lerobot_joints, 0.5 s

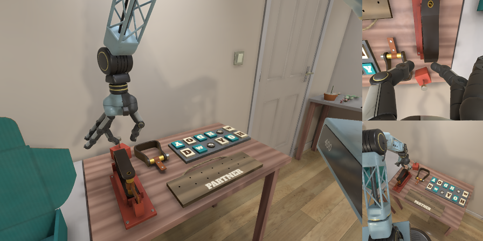R joints 2 43 -9 98 10 38 -63, 762 -106 190, 5 0 -100, 68 73 3, 38, tips 0 -32 176, 30 122 159, 0 30 178, -30 123 158. Torso joints 572. Camera 335 353 497, 36 -85 -38, -92 -38 -2
{"j1.pos": 2.5, "j2.pos": 42.6, "j3.pos": -8.7, "j4.pos": 97.7, "j5.pos": 10.1, "j6.pos": 37.7, "j7.pos": -63.5, "grip.pos": 25, "thumb_x.pos": 0.0, "thumb_y.pos": -31.9, "thumb_z.pos": 176.2, "index_x.pos": 30.3, "index_y.pos": 122.2, "index_z.pos": 159.3, "middle_x.pos": 0.0, "middle_y.pos": 29.6, "middle_z.pos": 178.1, "ring_x.pos": -30.3, "ring_y.pos": 123.3, "ring_z.pos": 158.4, "t1.pos": 571.8}

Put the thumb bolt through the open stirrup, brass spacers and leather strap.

{"j1.pos": 7.3, "j2.pos": 55.1, "j3.pos": -9.2, "j4.pos": 75.0, "j5.pos": 10.2, "j6.pos": 49.9, "j7.pos": -61.6, "grip.pos": 25, "thumb_x.pos": 0.0, "thumb_y.pos": -32.0, "thumb_z.pos": 176.1, "index_x.pos": 30.3, "index_y.pos": 125.5, "index_z.pos": 156.1, "middle_x.pos": 0.0, "middle_y.pos": 29.7, "middle_z.pos": 178.0, "ring_x.pos": -30.3, "ring_y.pos": 125.0, "ring_z.pos": 157.2, "t1.pos": 571.9}
